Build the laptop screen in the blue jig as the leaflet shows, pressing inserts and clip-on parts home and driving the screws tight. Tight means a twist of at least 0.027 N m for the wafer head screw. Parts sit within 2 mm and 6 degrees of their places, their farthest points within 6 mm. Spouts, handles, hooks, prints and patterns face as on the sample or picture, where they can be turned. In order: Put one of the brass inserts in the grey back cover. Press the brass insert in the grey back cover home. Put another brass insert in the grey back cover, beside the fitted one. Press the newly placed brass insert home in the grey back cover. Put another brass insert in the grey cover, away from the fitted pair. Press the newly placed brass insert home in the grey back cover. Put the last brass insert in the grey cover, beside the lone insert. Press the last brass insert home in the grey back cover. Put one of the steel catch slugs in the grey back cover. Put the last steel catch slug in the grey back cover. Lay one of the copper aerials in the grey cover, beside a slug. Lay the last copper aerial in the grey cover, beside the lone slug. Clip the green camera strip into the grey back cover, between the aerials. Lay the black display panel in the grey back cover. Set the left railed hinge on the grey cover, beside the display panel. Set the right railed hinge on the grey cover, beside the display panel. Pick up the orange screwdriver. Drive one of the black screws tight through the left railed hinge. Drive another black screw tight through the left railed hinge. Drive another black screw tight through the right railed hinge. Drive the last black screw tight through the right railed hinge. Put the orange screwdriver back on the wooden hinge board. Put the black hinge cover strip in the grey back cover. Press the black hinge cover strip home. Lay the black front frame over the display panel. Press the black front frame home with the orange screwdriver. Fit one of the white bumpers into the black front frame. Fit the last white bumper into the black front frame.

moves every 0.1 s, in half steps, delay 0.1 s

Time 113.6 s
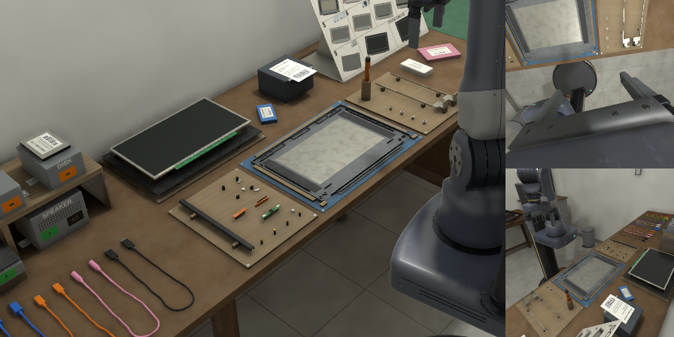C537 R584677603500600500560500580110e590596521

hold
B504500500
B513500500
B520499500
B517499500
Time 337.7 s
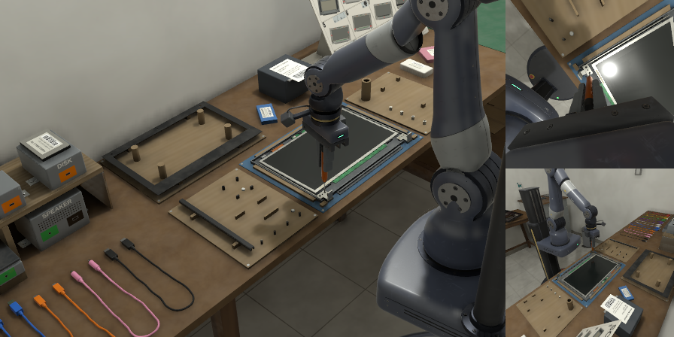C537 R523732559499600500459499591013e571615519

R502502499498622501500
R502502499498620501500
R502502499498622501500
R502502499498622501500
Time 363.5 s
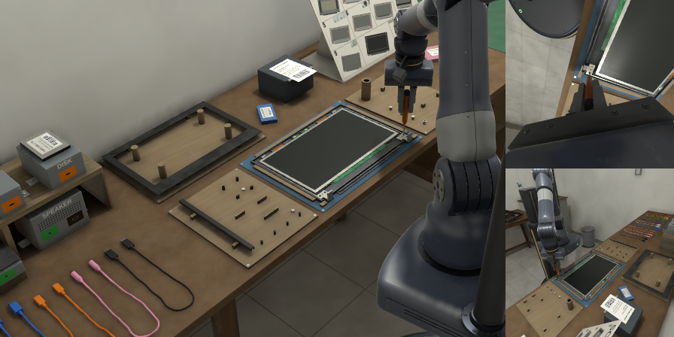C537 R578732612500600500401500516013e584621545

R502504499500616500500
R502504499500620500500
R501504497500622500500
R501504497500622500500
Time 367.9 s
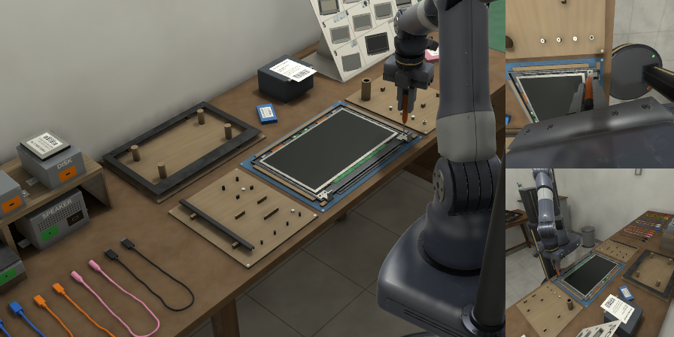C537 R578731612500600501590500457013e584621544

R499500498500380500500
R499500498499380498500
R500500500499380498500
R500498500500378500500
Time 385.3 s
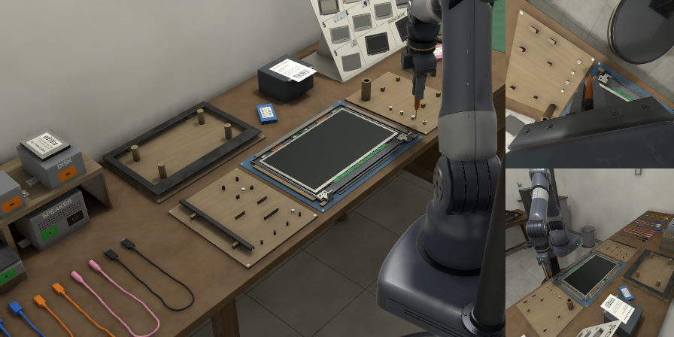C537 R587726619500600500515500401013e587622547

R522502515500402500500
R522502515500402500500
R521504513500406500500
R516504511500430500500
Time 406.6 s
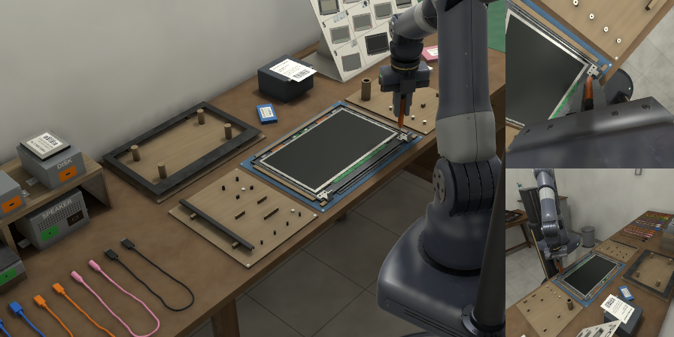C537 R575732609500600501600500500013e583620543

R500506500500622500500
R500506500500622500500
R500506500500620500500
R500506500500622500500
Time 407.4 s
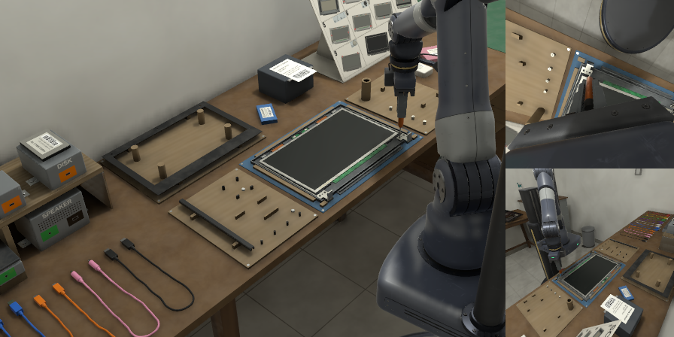C537 R575732609501600500478500403013e582621544

R500506500500622500500
R500506500500614500500
R502506499500574500500
R499506498500528500500
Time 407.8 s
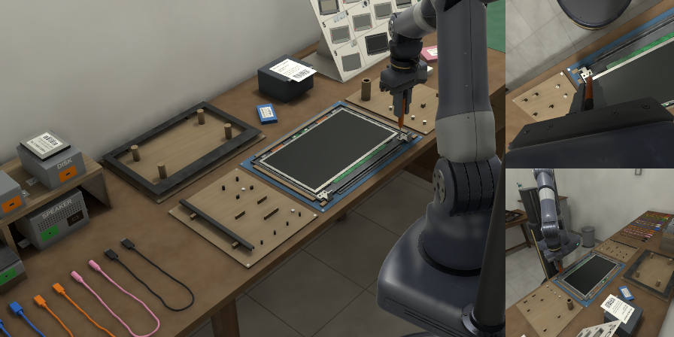C537 R575732609501600499411500455013e583621544

hold
hold
R500500500
R500496500500494500500
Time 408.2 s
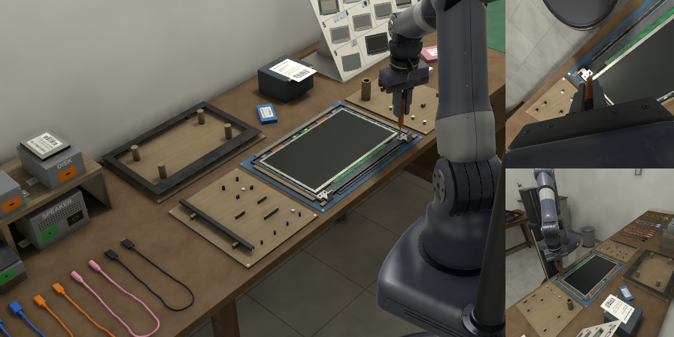C537 R575732609501600499406500465013e582621544

R502496499500452500500
R502498499500406500500
R499498498500384500500
R499498498500382500500
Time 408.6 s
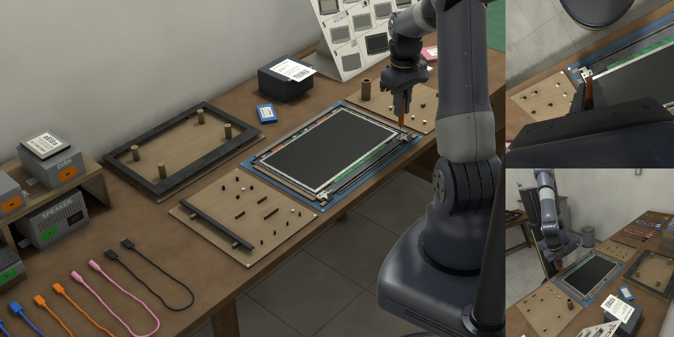C537 R575732609501600499424500435013e583621544

R500500500500380500500
R500500500500382500500
R501500497500382500500
R501498497500382500500
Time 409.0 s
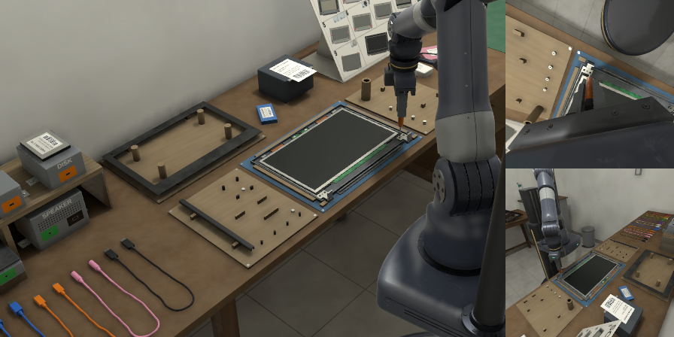C537 R575732609501600500504500400013e582620543

R502498499500380500500
R500500500500380500500
R500500500500380500500
R500500500500382500500
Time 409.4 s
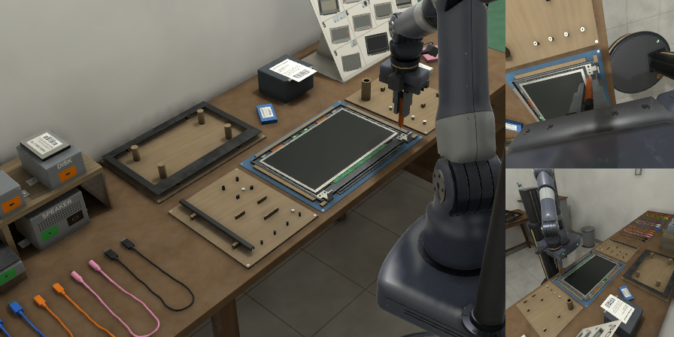C537 R575732609501600501580500441013e583620543

R502498499500382500500
R501498497499380498500
R499498498499380498500
R500500500500380500500
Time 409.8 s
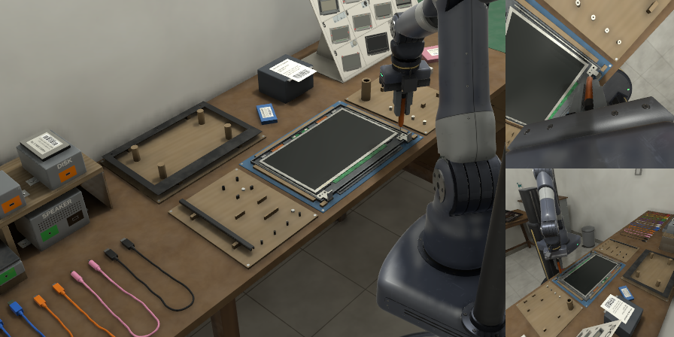C537 R575732609500600501597500525013e583620542

R500500500500378500500
R502500499500380500500
R500500500500382500500
R500500500500382500500
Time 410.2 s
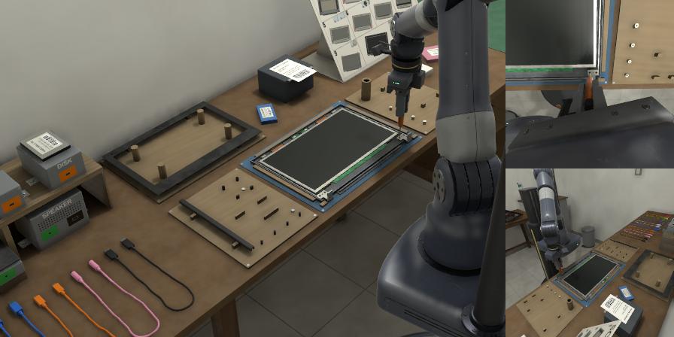C537 R575732609499600500540500592013e583620543

R500498500500382500500
R500498500500378500500
R500500500500380500500
R500500500500380500500
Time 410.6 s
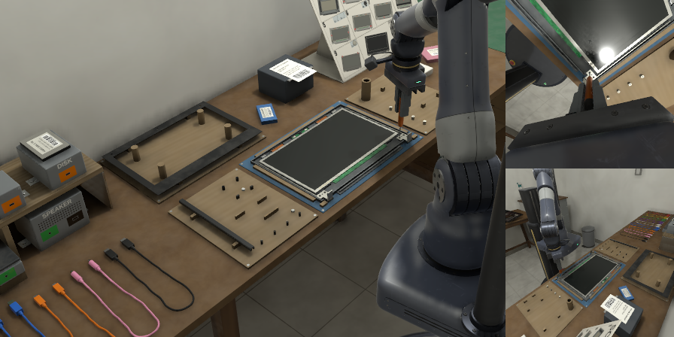C537 R575732609499600499454500589013e583621543

R500500500500380500500
R499500498500388500500
R499504498500430500500
R501508497500482500500
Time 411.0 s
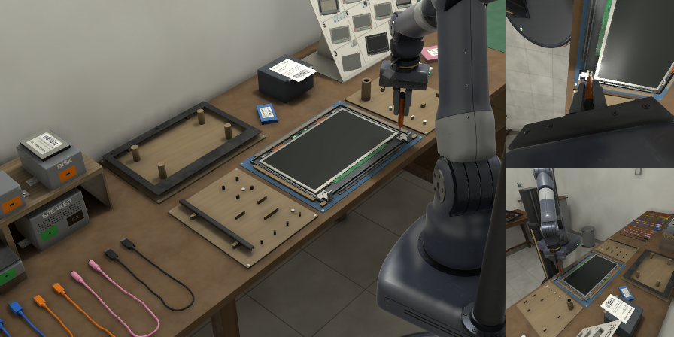C537 R575732609500600499402500522013e583621544

R502506499500546500500
R502506499500596500500
R502506499500618500500
R502506499500622500500
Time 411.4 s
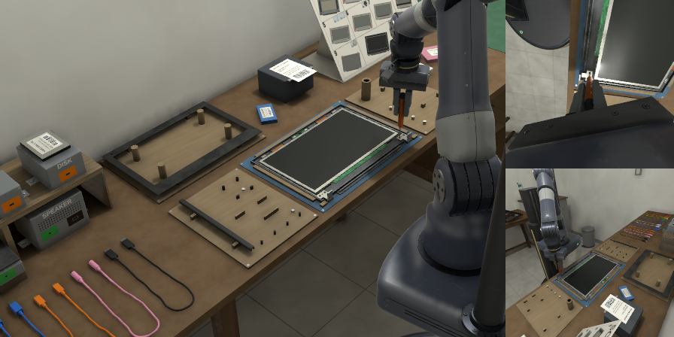C537 R575732609499600499410500545013e583621544

R501506497500622500500
R501506497500622500500
R499506498499622498500
R500506500499624498500
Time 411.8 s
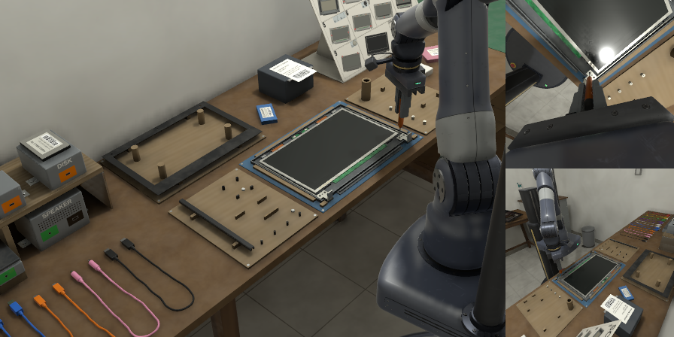C537 R575732609499600500478500598013e583621543

R501506497500622500500
R501506497501622502500
R501506497500622500500
R500506500498622501500
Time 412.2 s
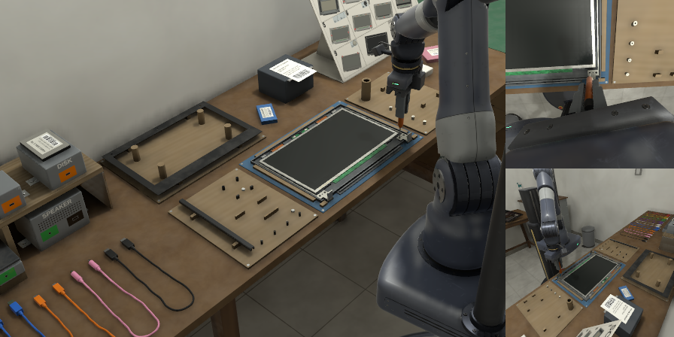C537 R575732609499600501563500578013e583620543

R500506500498622501500
R499506498500624500500
R499506498500622500500
R499506498500624500500
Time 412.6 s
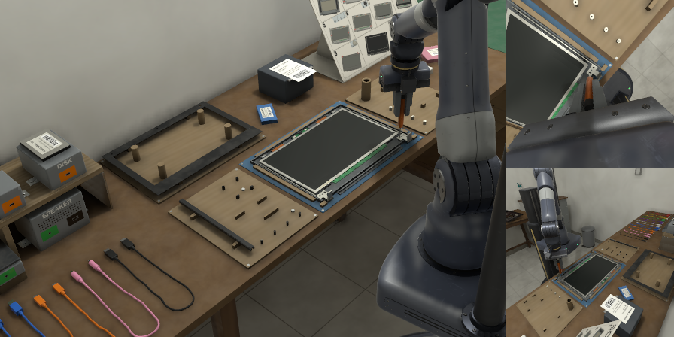C537 R575732609500600501600500500013e583620543

R500506500501624502500
R500506500501622502500
R500506500501622502500
R500506500500622500500
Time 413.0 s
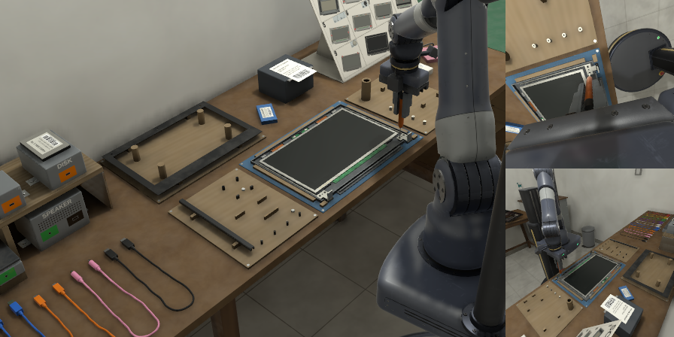C537 R575732609501600501562500421013e583620543

R500506500500622500500
R500506500500622500500
R500506500500624500500
R500506500502624499500
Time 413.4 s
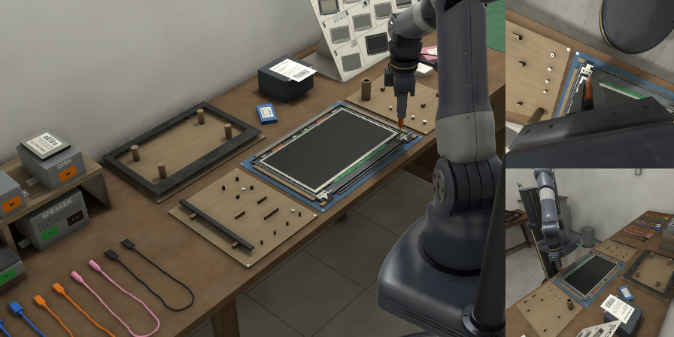C537 R575732609501600499478500402013e582621544

R502506499502620499500
R502506499501614502500
R502506499500574500500
hold
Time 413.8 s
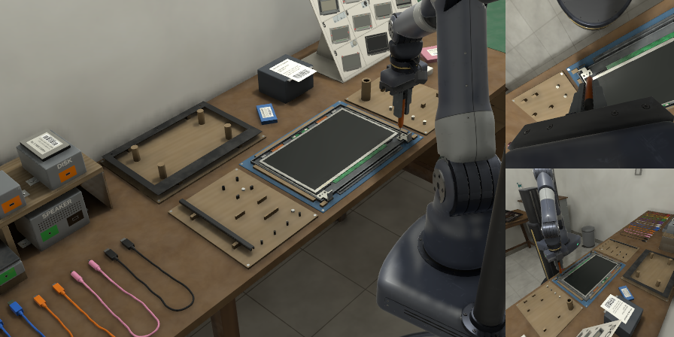C537 R575732609500600499411500455013e583621544

R500506500500506500500
hold
hold
R500500500
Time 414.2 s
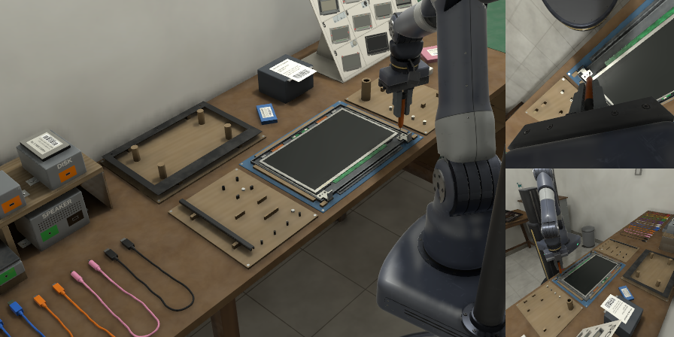C537 R575732609500600499406500465013e583621544

R500496500502494499500
R500496500502452499500
R499498498500406500500
R501498497500386500500
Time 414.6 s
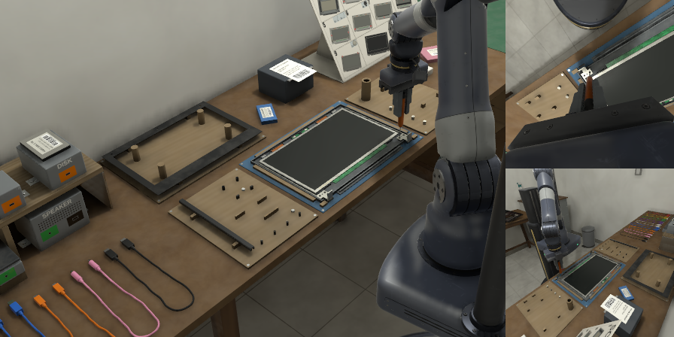C537 R575732609501600500418500443013e583621544

R502498499500382500500
R500500500500382500500
R500500500500382500500
R501500497500380500500
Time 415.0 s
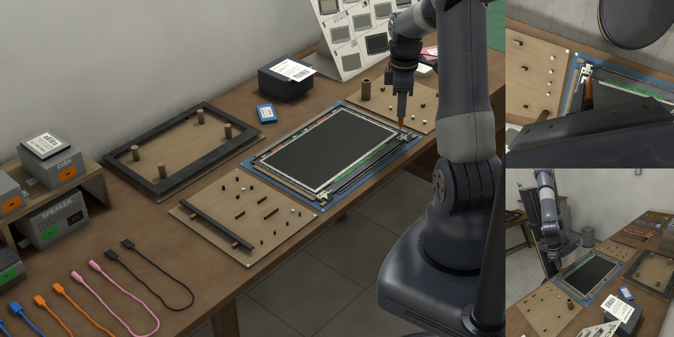C537 R575732609501600500492500400013e583621543

R501498497500380500500
R500498500500382500500
R500500500500382500500
R502500499500382500500
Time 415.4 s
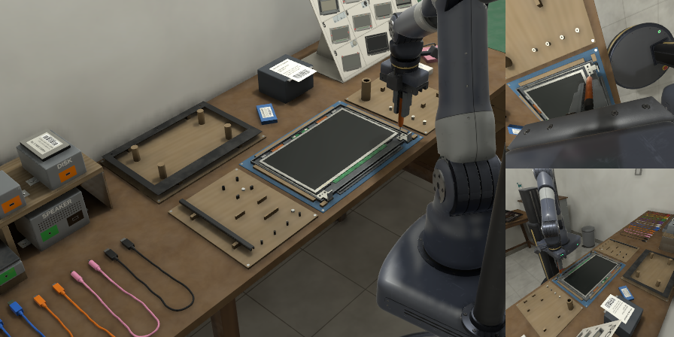C537 R575732609501600501573500431013e583620543

R501500497500388500500
R499506498500430500500
R499512498500482500500
R500510500500546500500
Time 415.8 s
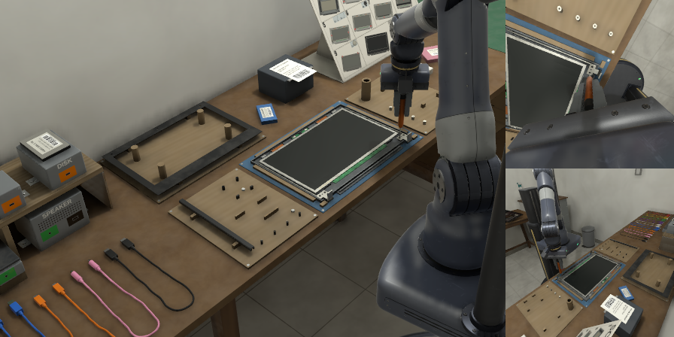C537 R575732609500600501599500488013e583620543

R500510500500596500500
R500510500500616500500
R500510500500620500500
R500510500500622500500
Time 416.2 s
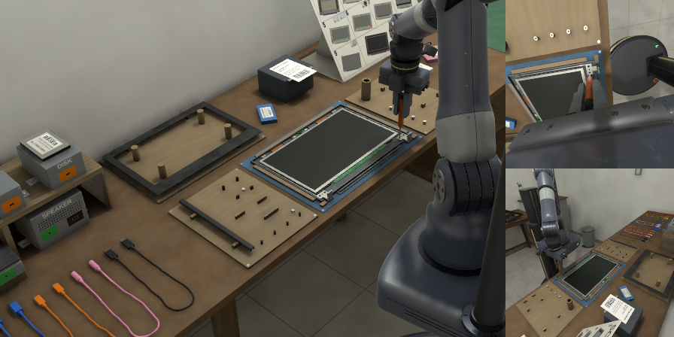C537 R575732609501600501571500429013e583620543

R500510500500624500500
R500510500500622500500
R502510499500620500500
R502510499500622500500
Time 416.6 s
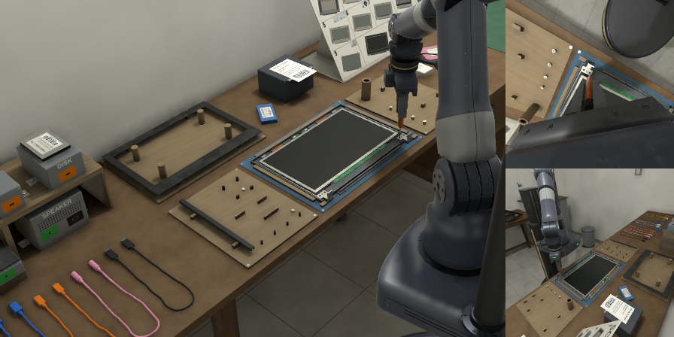C537 R575732609501600500488500401013e582621544

R502510499499622498500
R499510498499622498500
R499510498500614500500
R501510497500572500500
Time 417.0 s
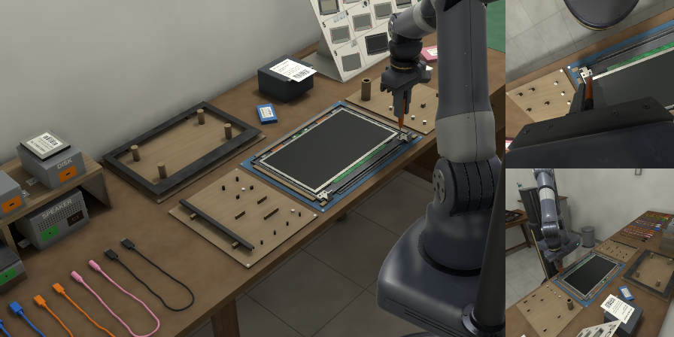C537 R575732609501600499415501447013e582621544

R501510497498528501500
hold
hold
R499496498
R500480500
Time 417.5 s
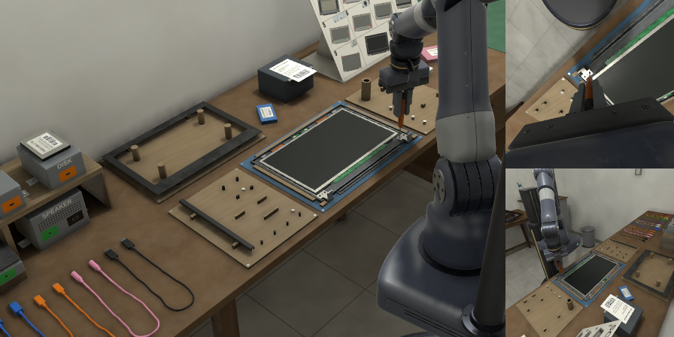C537 R575732609500600499406500466013e583621544

R497462508500500500500
R496456517500492500500
R492464527500462500500
R491476534500430500500
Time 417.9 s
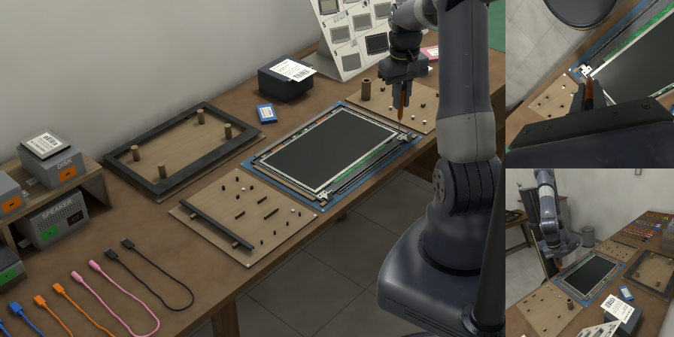C537 R575726611500600499407500464013e583620542

R489482544500414500500
R485482552500410500500
R484482555500410500500
R484480555500410500500
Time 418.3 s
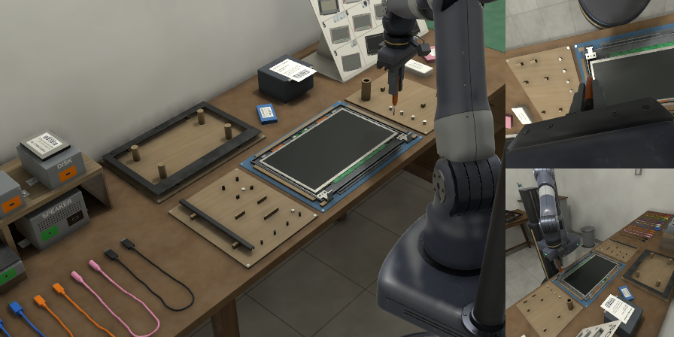C537 R572721620501600499443500418013e581622547

R485480557503412501500
R487480556503410501500
R486480554500410500500
R487482549500412500500
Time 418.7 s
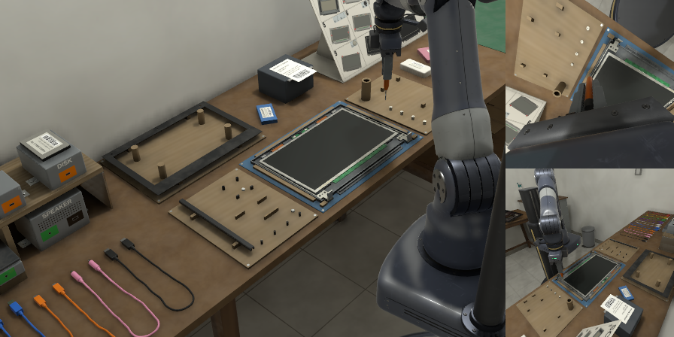C537 R568717633501600500507500400013e580627555

R488486547500414500500
R488488547500422500500
R483490562500454500500
R477492578
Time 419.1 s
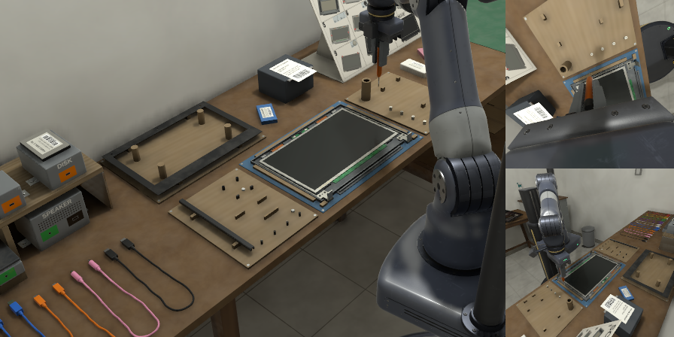C537 R565714644501600500564499423013e578633563

R477502573
R483512557
R492528532
R498544510
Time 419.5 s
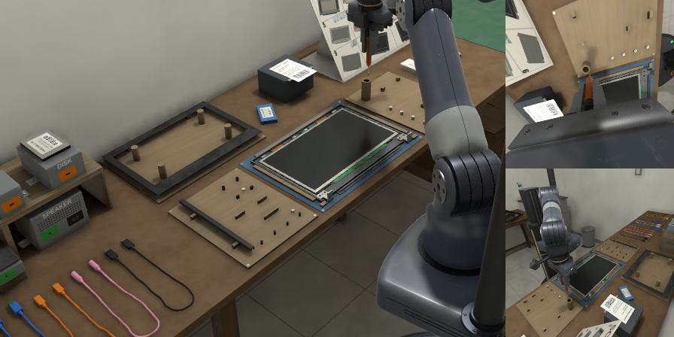C537 R561714659501600500569499428013e575646576

R501544497
R501536497
R501532497
R501530497
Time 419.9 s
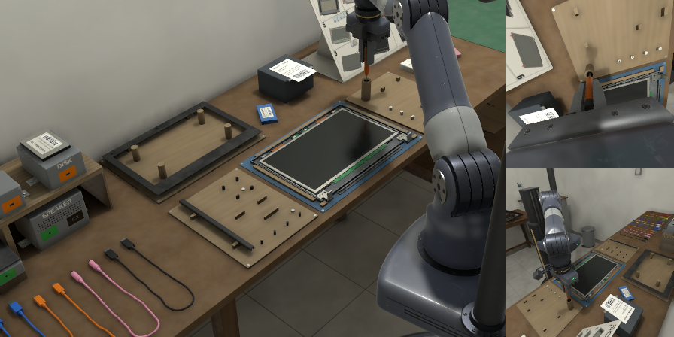C537 R560724660501600500569500428013e574649578

R501528497
R502528499
R500526500
R499522498
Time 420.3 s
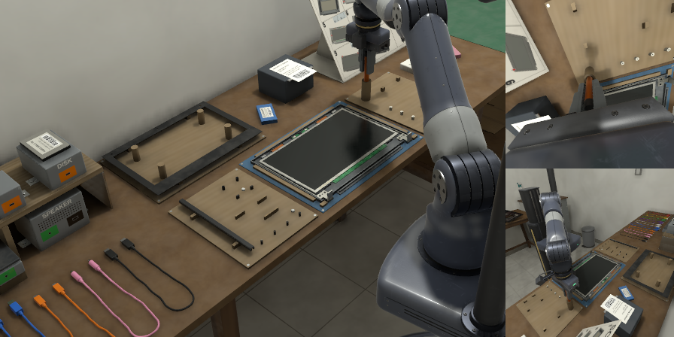C537 R561731660501600500569499428013e574651579

R501512497
hold
hold
hold
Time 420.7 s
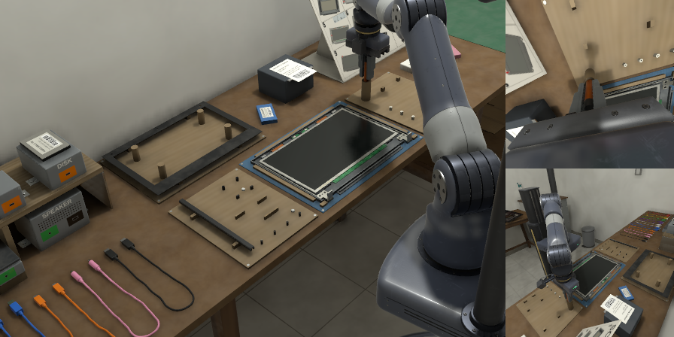C537 R561734660501600500569500428013e574652580

hold
R499498498500500500513
hold
hold
hold
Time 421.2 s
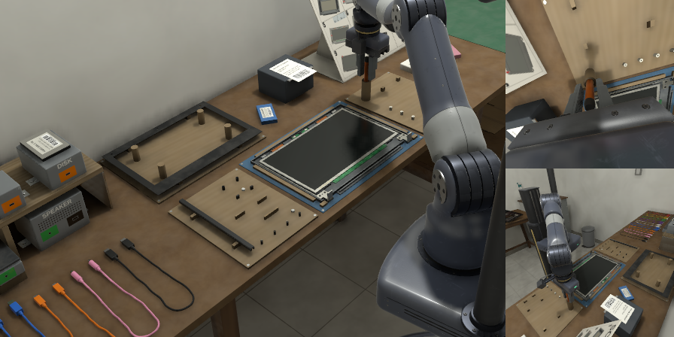C537 R560734660501600500569499428026e574652580

hold
hold
hold
hold
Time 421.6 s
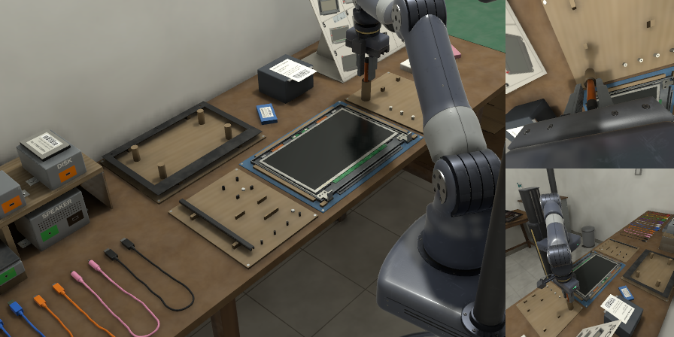C537 R560734660501600500569499428026e574652580

hold
R490498487502500499494
R475498474
R457494456
R442496442500498500500
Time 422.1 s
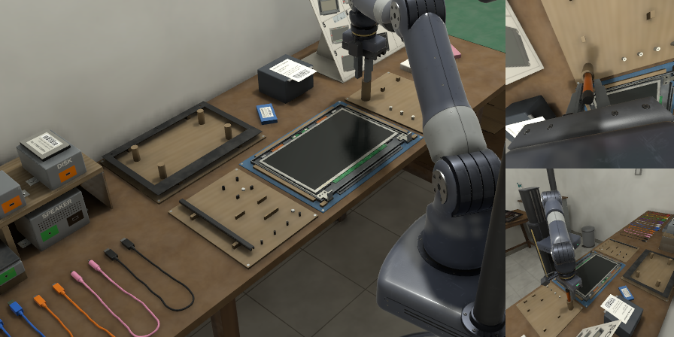C537 R557734656501600501569500428020e573649578

R443496438500494500500
R447500438498488501500
R449502437498478501500
R444502431500468500500
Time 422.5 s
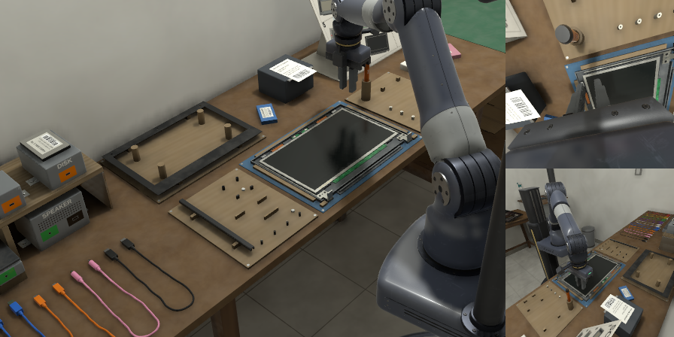C537 R545734643501600501574499432020e568641570

R441502423500466500500
R437504416498466501500
R433506411498466501500
R432506414500466500500
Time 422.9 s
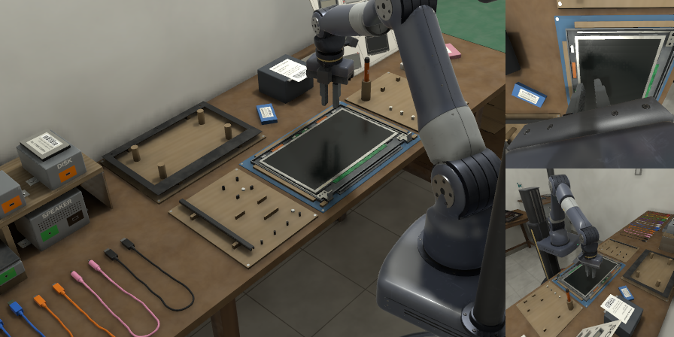C537 R531735626501600501589499454020e563635560

R432506414501466502500
R434504413499466503500
R433504411498466501500
R432506414498466501500
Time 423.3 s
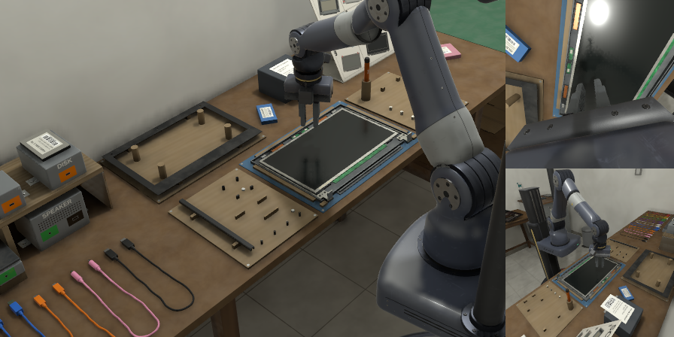C537 R517736607500600501598500478020e557630550

R432506414500466500500
R432504414500466500500
R431506412498466501500
R434506413498466501500
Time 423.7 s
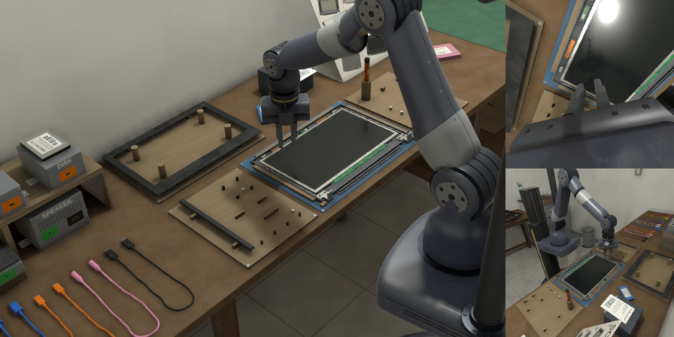C537 R502737588501600501600499504020e551628542

R434506413498466501500
R432504414498466501500
R432506414498466501500
R435506415500466500500
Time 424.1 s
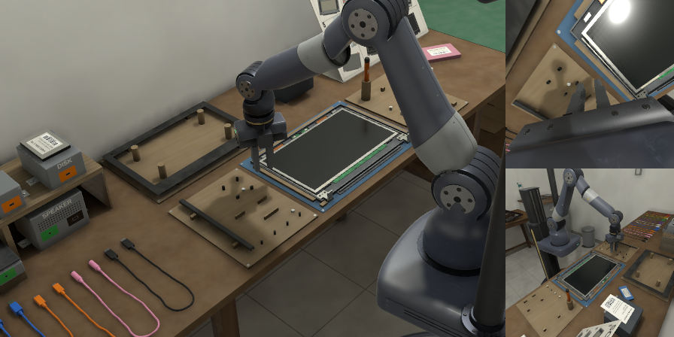C537 R487739569501600501595499530020e544628534

R434506413500466500500
R435504415498466501500
R436504417498468501500
R437504420499468503500
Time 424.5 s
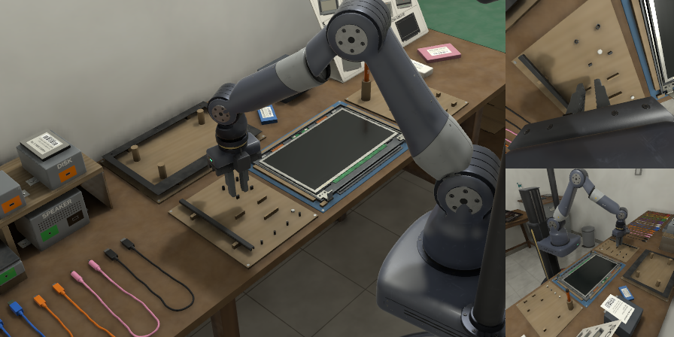C537 R472740550501600501585499553020e536630526

R446506432498470501500
R460506448498476501500
R475510467500486500500
R488514483
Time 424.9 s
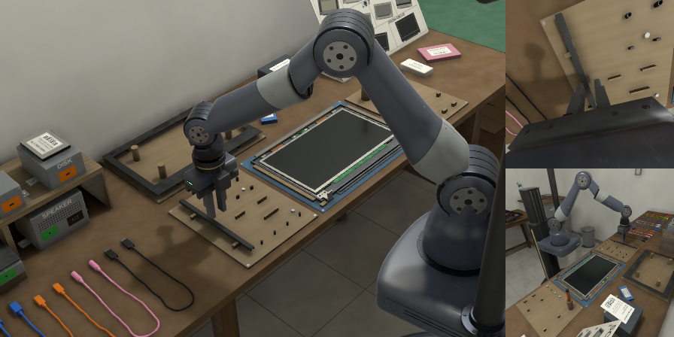C537 R461742536501600500572499569020e529634520

R497510493
hold
R503498501
hold
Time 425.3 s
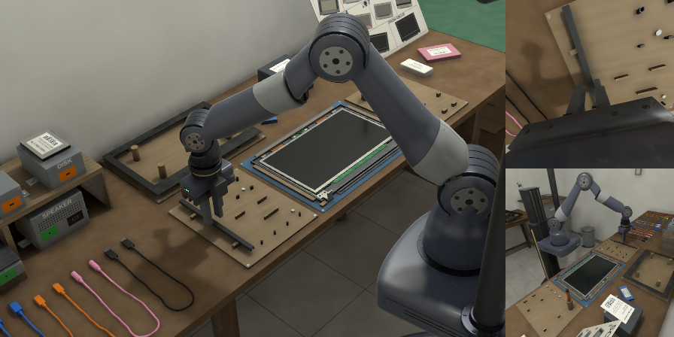C537 R460744534501600501572499570020e527636519

hold
hold
R503498503
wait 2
R503498501
